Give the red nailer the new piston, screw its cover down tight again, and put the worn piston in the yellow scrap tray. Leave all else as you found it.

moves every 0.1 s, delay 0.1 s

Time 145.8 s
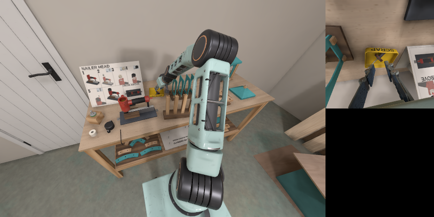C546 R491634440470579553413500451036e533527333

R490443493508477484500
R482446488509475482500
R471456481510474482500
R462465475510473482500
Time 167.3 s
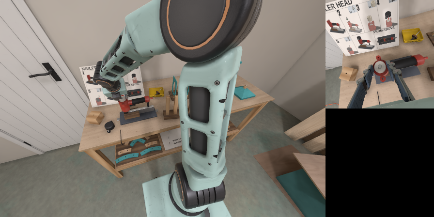C546 R438605377483582555595500530051e513505295

hold
hold
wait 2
R500499500
R500493500
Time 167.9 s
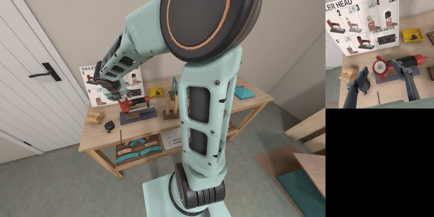C546 R438605377483582555595500530082e513505295

R499484499
R492478492500501500500
R482476483500503500500
R471482473500504500500
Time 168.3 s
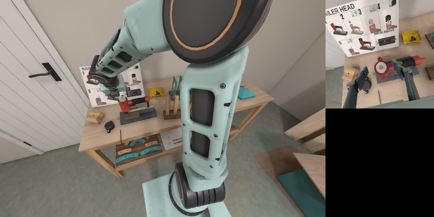C546 R436599376483582555595500530082e513504292

R463492466500504500500
R462506465500504500500
R464519467500504501500
R471533473500503501500
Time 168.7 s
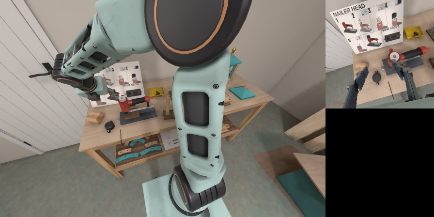C546 R422595362487582556597500524082e507505294

R480545480500503500500
R488552488500504500500
R492555493500504501500
R496556496500504501500
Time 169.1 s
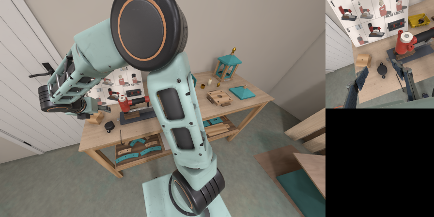C546 R412613353490582557598500518082e494512302

R499552498500503501500
R500534499
R501512500
R501500500
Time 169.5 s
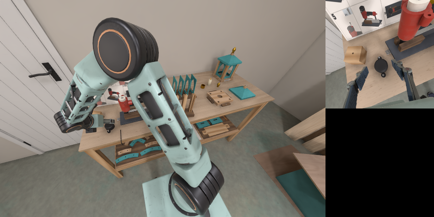C546 R411635352492581557599501513082e483520308

hold
hold
R500509503500501500500
R500519505e491511511
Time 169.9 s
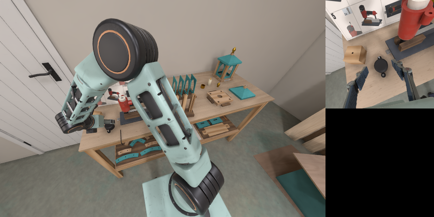C546 R411635352491582557599501513082e483520308

R499523506500500499500
R499519505
R499515503
R500511502
